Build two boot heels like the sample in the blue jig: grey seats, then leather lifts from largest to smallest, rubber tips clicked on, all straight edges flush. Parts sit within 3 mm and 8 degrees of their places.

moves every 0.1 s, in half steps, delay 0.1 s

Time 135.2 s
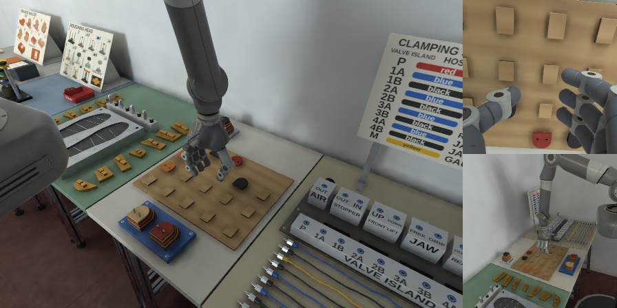C538 R490645413499600501418499557051t500462676i530536678m500536678r470536678e464482389

R556510592
R556516590498498499500
R550524584
R542528574
R533526555
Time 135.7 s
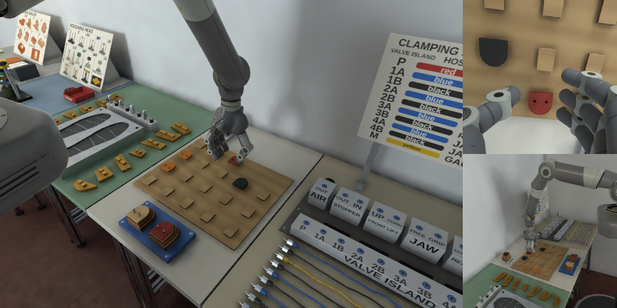C538 R504649437499600499417499555051t500462676i530536678m500536678r470536678e462498398

R523520537
R512510518
hold
R500500500503500499500
hold
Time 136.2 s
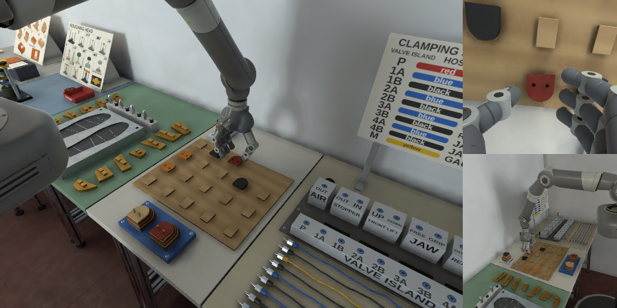C538 R508653444499600500417499555051t500462676i530536678m500536678r470536678e463508400

R500502500
R500514500
R500528500
R500534500e498530506
R498532499500502500500
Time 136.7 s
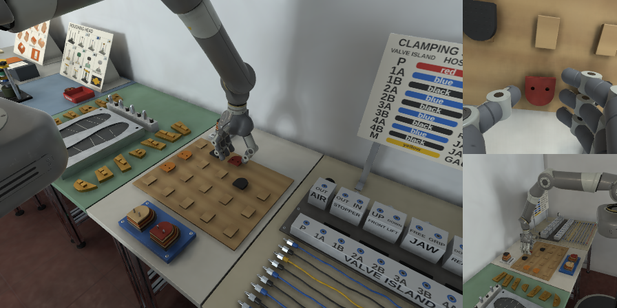C538 R508657444499600500417499555051t500462676i530536678m500536678r470536678e464511400

R498518499
hold
R500502500
hold
Rt500504500i500496500m500495499r500496500
hold
